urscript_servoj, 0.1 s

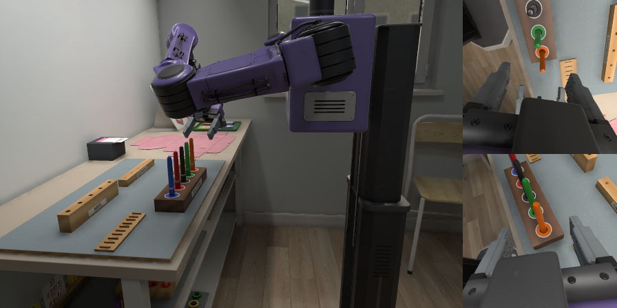R joints 136 73 18 129 -24 -25 -74, 414 -153 956, 23 79 -57, 96 -27 0, 80. L joints 75 4 113 92 -48 -145 -153, 427 -67 1036, 0 -1 -100, 92 -38 1, 80. Torso joints 776. Base. Camera 158 915 1183, 13 -96 -26, -99 -13 -3
servoj([2.3751, 1.2782, 0.3145, 2.2463, -0.4196, -0.4381, -1.2949]) # right
rq_move(37) # right
servoj([1.3098, 0.0731, 1.9723, 1.6095, -0.8320, -2.5301, -2.6664]) # left
rq_move(38) # left
set_torso([0.776])
set_base([0.000, 0.000, 0.0000])

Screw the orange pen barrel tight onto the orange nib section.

servoj([2.7527, 1.3982, 0.0135, 2.2659, -0.5093, -0.6031, -1.1423]) # right
servoj([1.3541, 0.1828, 1.9597, 1.6872, -0.7580, -2.5100, -2.5866]) # left
set_base([0.000, 0.000, -0.0003])
